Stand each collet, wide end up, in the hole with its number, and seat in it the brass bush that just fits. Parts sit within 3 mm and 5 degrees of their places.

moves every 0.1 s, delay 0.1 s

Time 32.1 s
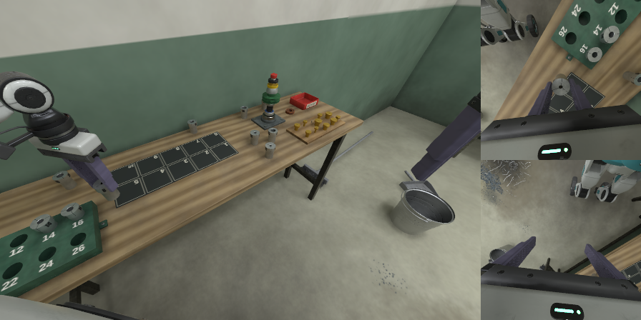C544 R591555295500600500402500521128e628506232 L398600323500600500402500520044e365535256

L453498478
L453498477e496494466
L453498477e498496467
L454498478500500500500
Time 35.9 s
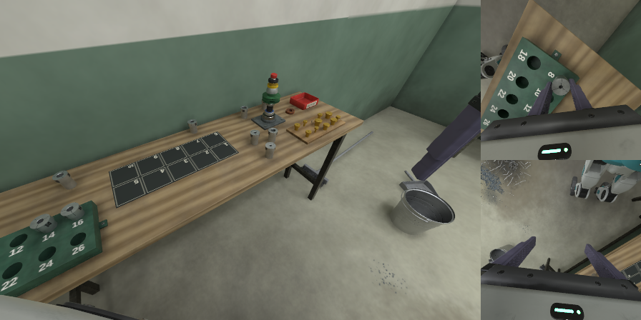C544 R591555295500600500402500521128e628506232 L320621281500600500402501520044e364533225

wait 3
L500500500500500500515
L500499501
L500490501
L501479501500499500500
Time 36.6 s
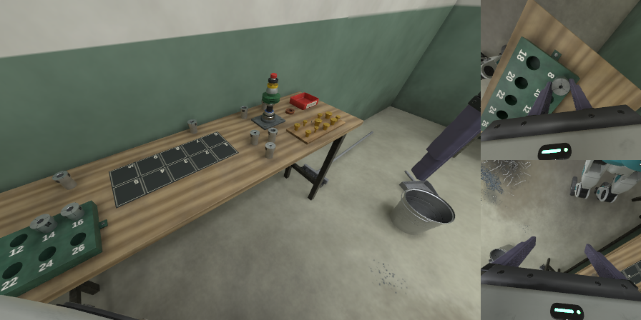C544 R591555295500600500402500521128e628506232 L320618281500600500402500520058e365532225

L503470501501495500500e502497491
L505468503501491500500e502496492
L511472509501487500500e501494496
L518479516501484501500e501496497
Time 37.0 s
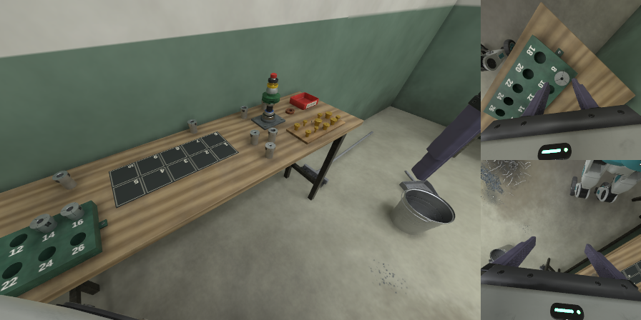C544 R591555295500600500402500521128e628506232 L323605285499600502400499504059e365530222

L522488520501483501500
L524494522502483500500
L526498523502483500500
L526499523502483500500
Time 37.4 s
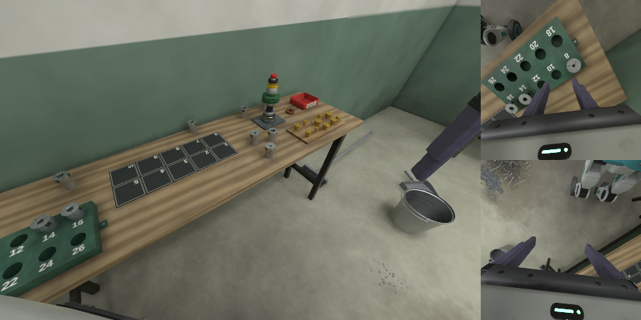C544 R591555295500600500402500521128e628506232 L334602294497600504402498478059e365529222

L526500523502483500500
L526501523502483500500
L526501522502483500500
L526500522502483500500
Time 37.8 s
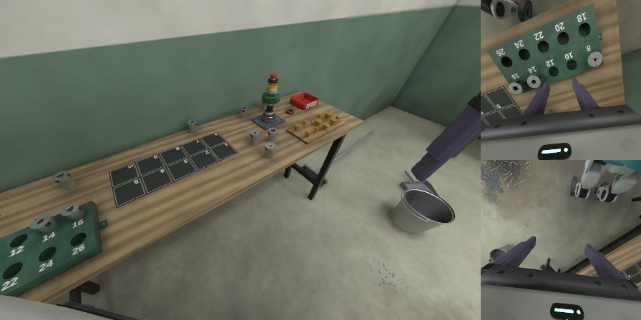C544 R591555295500600500402500521128e628506232 L344603303496600506410499456059e364529227

L525500523501483500500
L525500523501483500500
L525500521502484500500
L522500520502485501500
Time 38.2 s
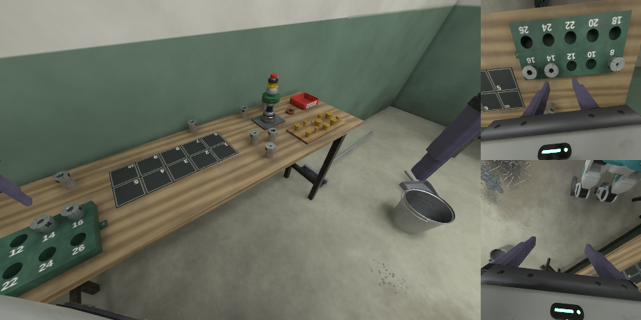C544 R591555295500600500402500521128e628506232 L356602313493600506424499435059e363530234

L517500515501488500500
L511500510501493500500
L505500505501497500500
L502500501
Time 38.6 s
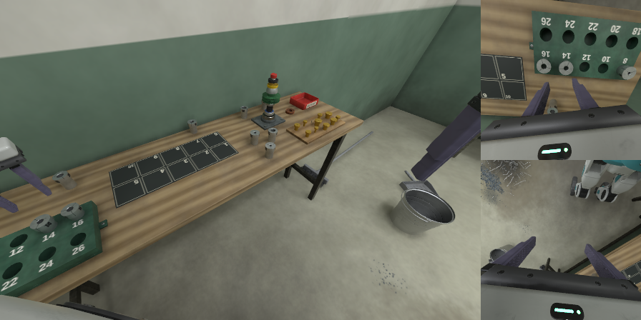C544 R591555295500600500402500521128e628506232 L361602318492599507433500426059e363531239

hold
hold
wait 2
B504500496
B514500485
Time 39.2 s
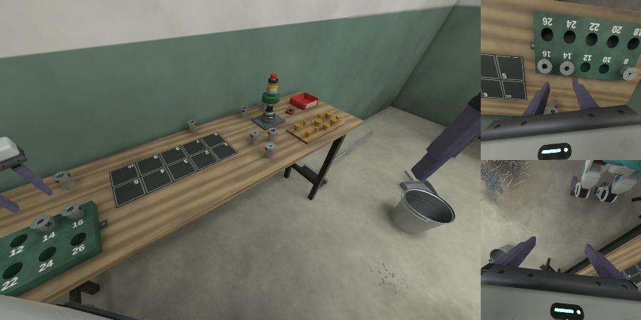C544 R591555296500600500402500521128e628506233 L361602318492599507433500426059e363531239

B528499471
L502501503 B541498457
R502501502 B551498447
L501500502 B557497441
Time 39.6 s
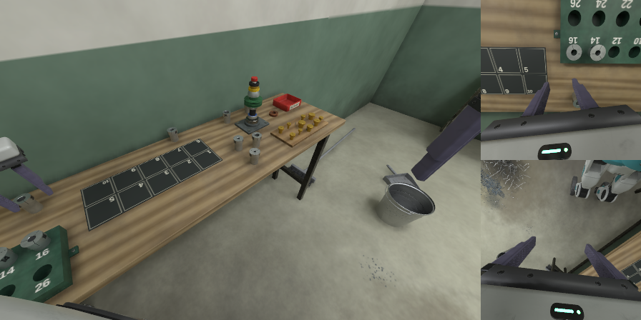C544 R591555295500600500402500521128e627506232 L361602318492599507433500426059e362531232

B558497440
R501501500 B555497442
B548498448
B538498459
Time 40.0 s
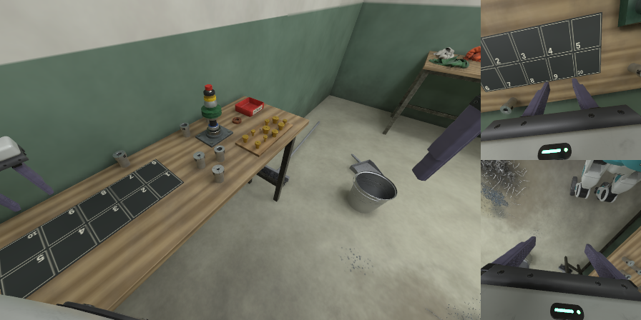C544 R591555295500600500402500521128e628506232 L361602318492599507433500426059e363531239

R499499498 L499499498 B526499473
B512500488
R498499499 L498500497
L498500497
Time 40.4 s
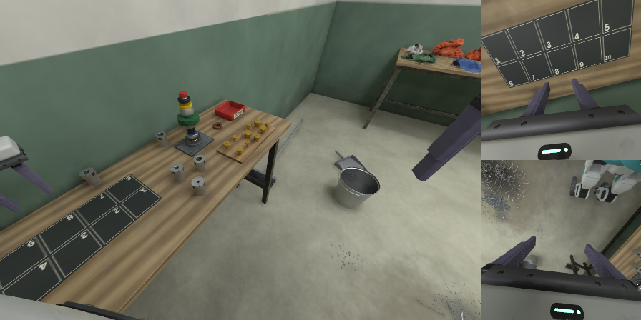C544 R591555295500600500402500521128e628506232 L361602318492599507433500426059e363531239

hold
hold
hold
hold
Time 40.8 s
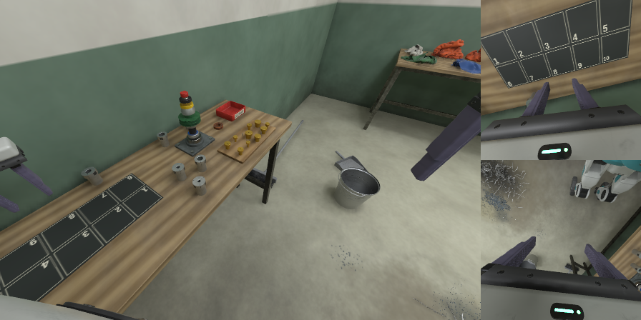C544 R591555295500600500402500521128e627506232 L361602318492599507433500426059e363531238

L501500508
L503500519
L504501530
L505500537500499500500
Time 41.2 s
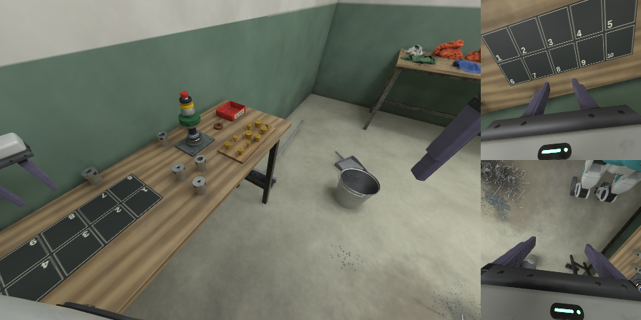C544 R591555296500600500402500521128e628506232 L362603328493599507433500426059e364533246

L506500543
L506500545
L506500545
L505500543
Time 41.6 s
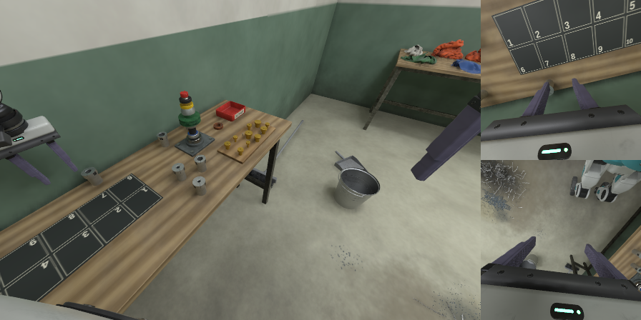C544 R591555295500600500402500521128e628506232 L364602345493600507434500425059e368538266

L504501537500499501500
L503502530
L502506517
L501509506
